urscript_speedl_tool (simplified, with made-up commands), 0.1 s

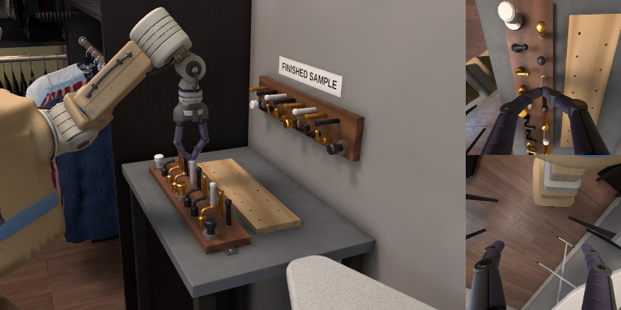R -361 318 513, 0 100 0, 59 0 81, 126, tips 0 -74 146, 0 74 147. L -104 461 1182, 0 100 0, 91 0 40, 0, tips 0 6 146, 0 -8 146. Base. Camera 1423, 0 36 93, 100 -1 0

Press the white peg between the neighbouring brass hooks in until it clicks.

right: speedl(in_tool([0.001, -0.007, 0.001, -0.02, 0.00, 0.00]), a=5)
right: rq_move(0)
right: set_thumb([0.000, 0.000, 0.000])
right: set_index([0.000, 0.000, 0.000])
left: speedl(in_tool([-0.006, 0.000, 0.020, 0.00, 0.00, 0.00]), a=5)
left: rq_move(255)
left: set_thumb([0.000, 0.000, 0.000])
left: set_index([0.000, 0.000, 0.000])
set_base([0.000, 0.000, 0.00])
